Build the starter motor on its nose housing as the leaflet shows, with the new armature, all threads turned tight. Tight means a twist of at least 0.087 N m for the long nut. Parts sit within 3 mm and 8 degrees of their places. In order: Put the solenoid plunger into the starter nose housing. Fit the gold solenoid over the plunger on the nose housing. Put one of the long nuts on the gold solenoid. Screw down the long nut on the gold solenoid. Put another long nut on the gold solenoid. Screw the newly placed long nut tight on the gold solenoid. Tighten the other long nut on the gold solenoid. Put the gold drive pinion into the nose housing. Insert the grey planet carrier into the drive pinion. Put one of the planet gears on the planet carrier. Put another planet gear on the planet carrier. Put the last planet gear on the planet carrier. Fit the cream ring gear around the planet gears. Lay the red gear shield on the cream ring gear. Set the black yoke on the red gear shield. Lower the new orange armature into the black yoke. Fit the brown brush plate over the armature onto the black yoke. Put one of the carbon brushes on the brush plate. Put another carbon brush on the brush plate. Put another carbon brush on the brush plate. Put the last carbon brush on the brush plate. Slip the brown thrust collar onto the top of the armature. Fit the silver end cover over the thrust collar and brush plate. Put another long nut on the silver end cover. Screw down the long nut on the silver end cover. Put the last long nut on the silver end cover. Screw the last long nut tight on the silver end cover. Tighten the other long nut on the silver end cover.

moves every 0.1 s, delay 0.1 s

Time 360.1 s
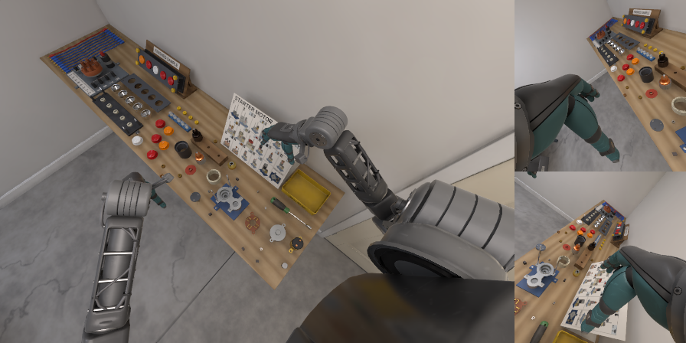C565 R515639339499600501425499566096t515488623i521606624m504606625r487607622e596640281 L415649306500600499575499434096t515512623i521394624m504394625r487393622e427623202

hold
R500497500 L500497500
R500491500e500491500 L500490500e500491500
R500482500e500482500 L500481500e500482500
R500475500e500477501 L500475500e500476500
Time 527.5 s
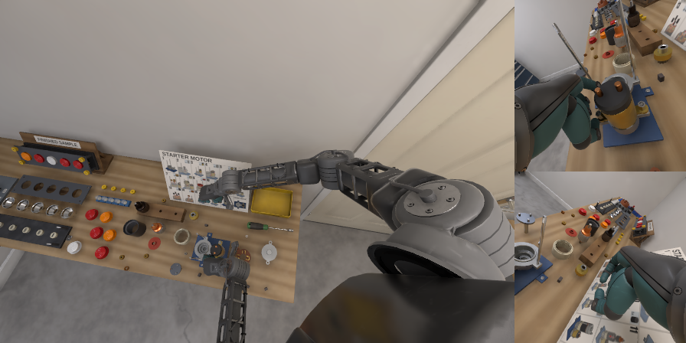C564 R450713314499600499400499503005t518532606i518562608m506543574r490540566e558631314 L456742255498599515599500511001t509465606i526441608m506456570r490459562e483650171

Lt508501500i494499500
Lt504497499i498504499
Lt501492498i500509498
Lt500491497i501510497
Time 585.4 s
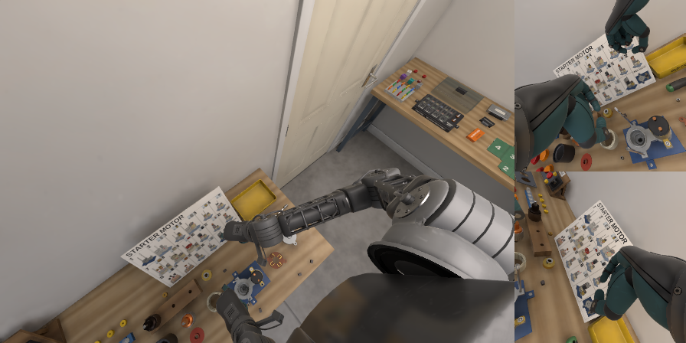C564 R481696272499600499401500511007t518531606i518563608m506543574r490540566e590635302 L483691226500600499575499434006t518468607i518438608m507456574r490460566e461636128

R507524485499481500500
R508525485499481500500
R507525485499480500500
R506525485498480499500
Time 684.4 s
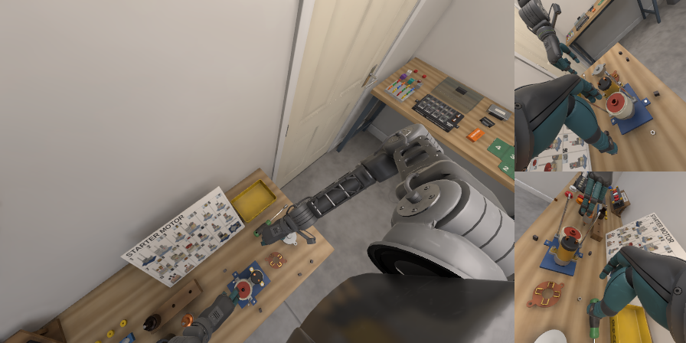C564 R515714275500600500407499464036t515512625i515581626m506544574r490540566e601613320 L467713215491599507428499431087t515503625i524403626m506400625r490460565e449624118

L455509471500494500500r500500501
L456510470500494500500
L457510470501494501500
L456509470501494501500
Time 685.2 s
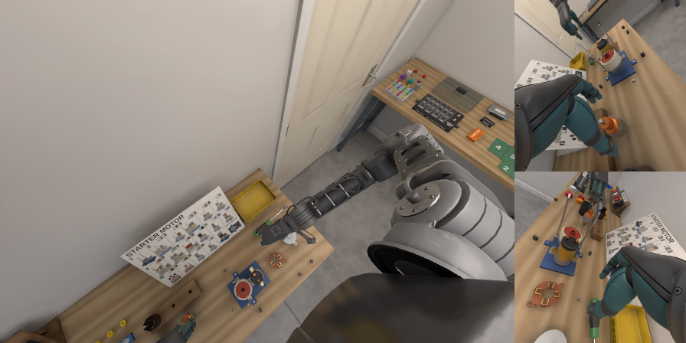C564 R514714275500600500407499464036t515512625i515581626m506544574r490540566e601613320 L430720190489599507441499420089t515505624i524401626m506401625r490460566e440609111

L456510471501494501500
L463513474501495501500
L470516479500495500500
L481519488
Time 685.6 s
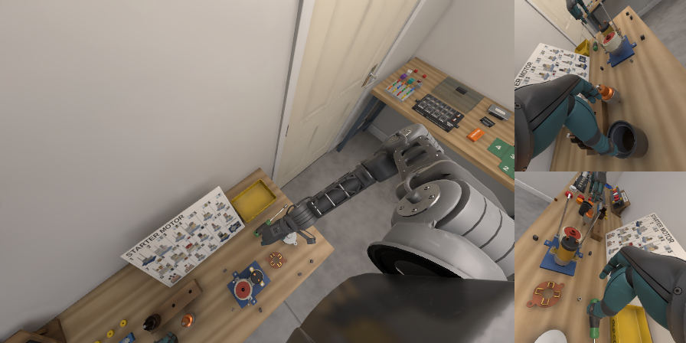C564 R515714275500600500407500464036t515512625i515581626m506544574r490540566e601613320 L414725179489599507447500415089t515505624i524401626m506401625r490460566e442611112

L492520496
L500515499500500501500
L500507500
hold
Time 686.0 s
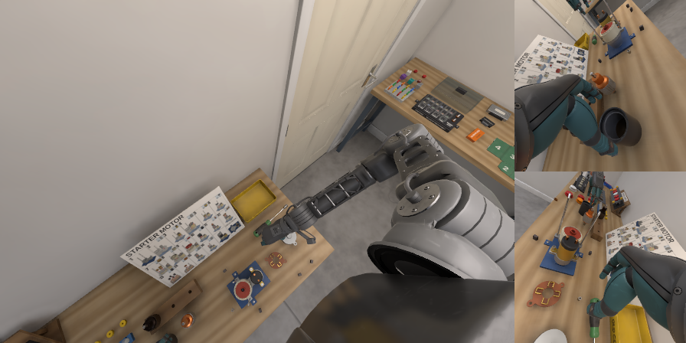C564 R514714275500600500407500464036t515512625i515581626m506544574r490540566e601613320 L412731178488599507448500415089t515505624i524401626m506401625r490460566e443617115

hold
L500509500
L500519499500499500500
L501522501
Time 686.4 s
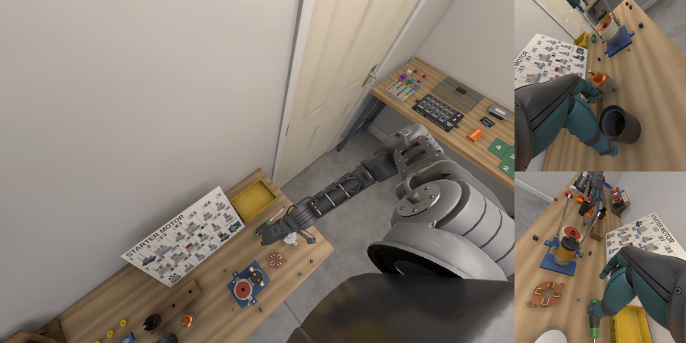C564 R514714275500600500407499464036t515512625i515581626m506544574r490540566e601613320 L411735178488599507448500414089t515505624i524401626m506401625r490460566e444620117

L501519501
L500515500
L500512500
hold
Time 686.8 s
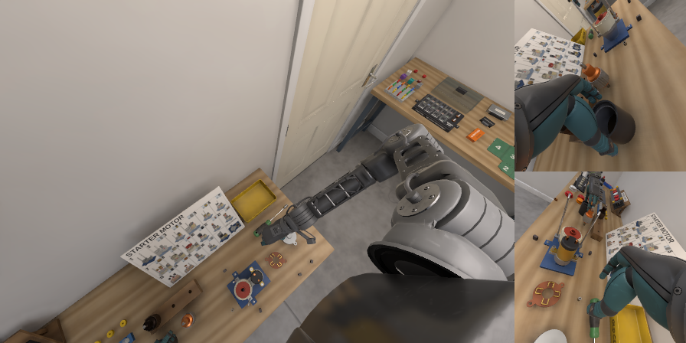C564 R514714275500600500407500464036t515512625i515581626m506544574r490540566e601613320 L412742178488599507449500414089t515505624i524401626m506401625r490460566e446625121

L499502500
hold
L500500500t500494500i500504500m500505500
hold
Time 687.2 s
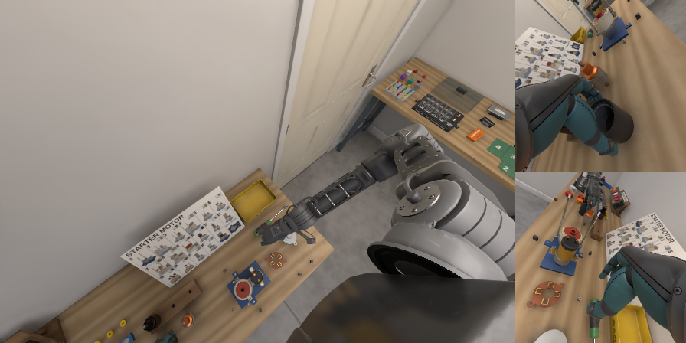C564 R514714275500600500407499464036t515512625i515581626m506544574r490540566e601613320 L411742178488599507449500414086t515503624i524403626m506402625r490460566e446625122

Lt500494500i500504500m500505500
Lt500494500i500504500m500505500
Lt500494500i500504500m500505500
Lt500499500i500504500m500505500
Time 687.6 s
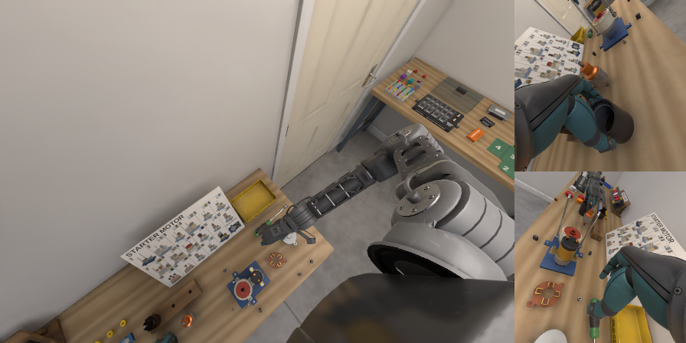C564 R514714275500600500407499464036t515512625i515581626m506544574r490540566e601613320 L411742178488599507449499414072t515497624i524408626m506410625r490460566e446625122

Li500504500m500505500
Li500504500m500505500
Li500504500m500505500
Li500504500m500499500
Li500504500m500499500
Lt500491501i500502500m500504500r500500499
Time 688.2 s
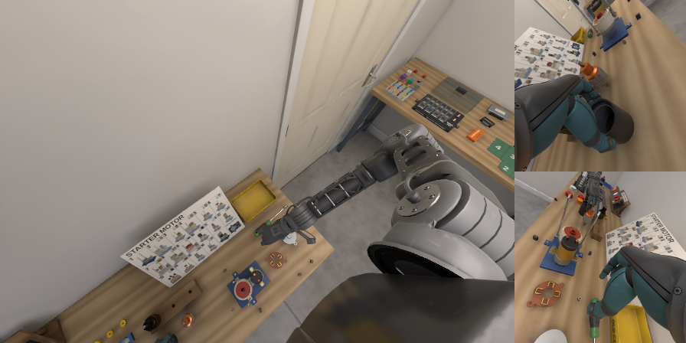C564 R514714275500600500407499464036t515512625i515581626m506544574r490540566e601613320 L411742178488599507449500414069t515498624i524414626m506413625r490460566e446625122

Lt501475499i499509499m500512498r500500497
Lt502462494i499517498m500518496
Lt503459493i499520498m500520496r500500497
Lt503459492i498521498m500521495r500500497
Lr500500497
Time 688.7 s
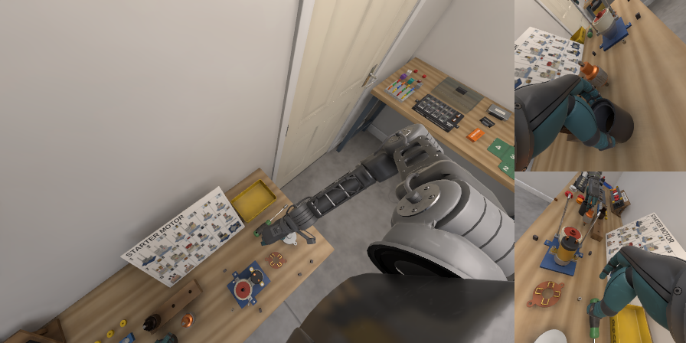C564 R514714275500600500407499464036t515512625i515581626m506544574r490540566e601613320 L411742178488599507449499414064t515494625i524415625m506415625r490460563e446625122

Lr500500497
Lr500499497
hold
Lr500499498
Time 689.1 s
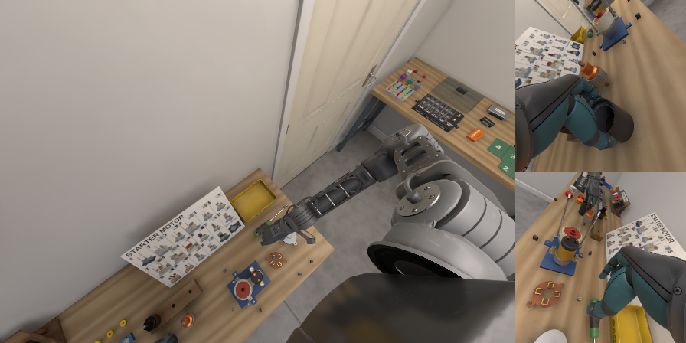C564 R514714275500600500407499464036t515512625i515581626m506544574r490540566e601613320 L411742178488599507449499414064t515494625i524415625m506415625r490459559e446625122

L501500500
Lr500499498
hold
L501500500
hold
L501498500
L500486499
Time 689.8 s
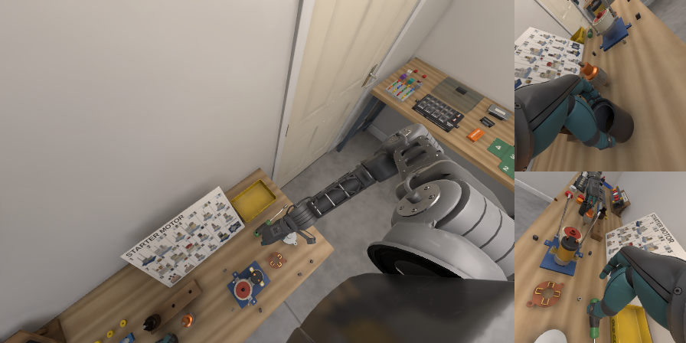C564 R514714275500600500407499464036t515512625i515581626m506544574r490540566e601613320 L412742178488599507449499414064t515494625i524415625m506415625r490458556e446625121

L500471499e496479481
L498456499500500500500e491467474
L500446501500501500500e486458473
L508445506500502500500e483454476
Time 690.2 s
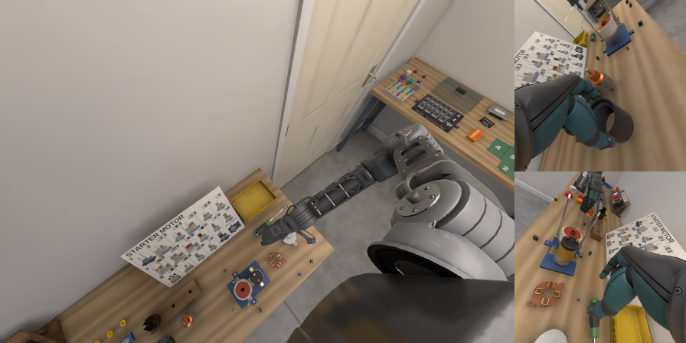C564 R515714275500600500407499464036t515512625i515581626m506544574r490540566e601613320 L412730178488599506449499414064t516494625i524415625m506415625r490458556e443613112

L517449512500503500500e482455483
L530461520500504499500e484465491
L538470526501504499500e486476498
L543477529501504499500e490486501
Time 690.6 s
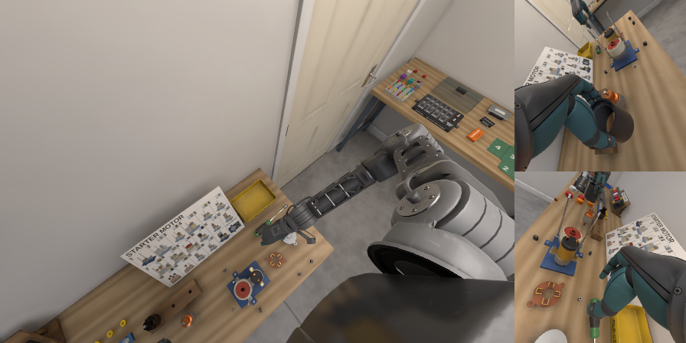C564 R514714275500600500407499464036t515512625i515581626m506544574r490540566e601613320 L420711184488599506445499417064t516494625i524415625m506415625r490458556e436598107

L543479528501504500500e492492503
L542479529500504500500e496499503
L543479529500504500500e499505504
L544480529501504499500e504512503
